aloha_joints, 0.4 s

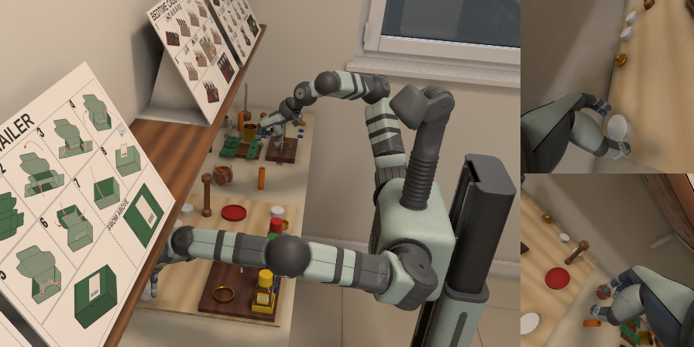R joints 164 47 55 109 80 -18 -28, 452 -277 231, 0 1 -100, 99 -13 0, 15, tips 13 20 104, 13 58 105, 5 37 62, -8 34 55. L joints 113 20 42 48 24 -43 -75, 687 186 42, 0 1 -100, -71 71 0, 58, tips 12 -3 104, 20 -75 105, 5 -75 105, -8 -34 56. Torso joints 533. Base. Camera 321 1165 977, 9 -86 -51, -99 -14 6
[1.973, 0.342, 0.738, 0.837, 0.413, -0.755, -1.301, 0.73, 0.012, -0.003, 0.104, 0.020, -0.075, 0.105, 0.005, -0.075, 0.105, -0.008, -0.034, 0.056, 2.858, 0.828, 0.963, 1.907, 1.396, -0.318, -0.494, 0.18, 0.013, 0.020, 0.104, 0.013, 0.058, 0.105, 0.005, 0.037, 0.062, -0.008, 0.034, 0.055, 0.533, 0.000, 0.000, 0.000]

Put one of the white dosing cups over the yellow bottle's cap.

[1.951, 0.350, 0.740, 0.851, 0.397, -0.727, -1.302, 0.53, 0.012, -0.012, 0.104, 0.020, -0.066, 0.105, 0.005, -0.066, 0.105, -0.008, -0.034, 0.055, 2.858, 0.829, 0.964, 1.907, 1.396, -0.318, -0.494, 0.19, 0.012, 0.020, 0.104, 0.012, 0.058, 0.105, 0.005, 0.037, 0.062, -0.008, 0.034, 0.055, 0.533, 0.000, 0.000, 0.000]
